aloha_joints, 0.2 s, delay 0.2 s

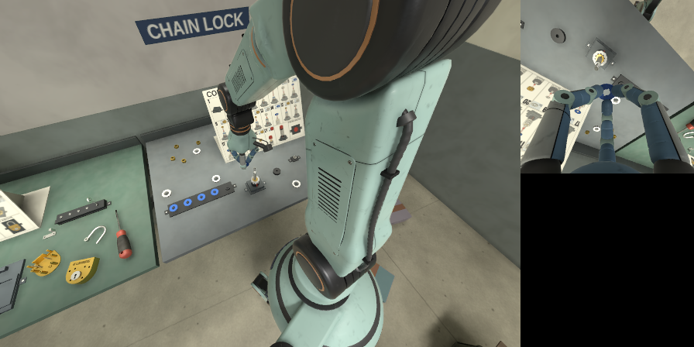R joints 14 3 123 2 46 -92, 349 -89 175, 0 0 -100, 24 97 0, 17, tips 0 -16 146, 13 8 146, -15 8 146. Torso joints 282. Base. Camera 23 159 672, 41 -41 -82, -71 -71 0
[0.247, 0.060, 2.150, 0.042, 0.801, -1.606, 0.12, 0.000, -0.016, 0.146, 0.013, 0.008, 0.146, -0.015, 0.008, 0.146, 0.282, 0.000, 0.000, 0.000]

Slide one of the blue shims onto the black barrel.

[0.337, 0.017, 2.179, 0.054, 0.829, -1.592, 0.01, 0.000, -0.008, 0.142, 0.002, 0.001, 0.139, -0.004, 0.002, 0.140, 0.282, 0.000, 0.000, 0.000]
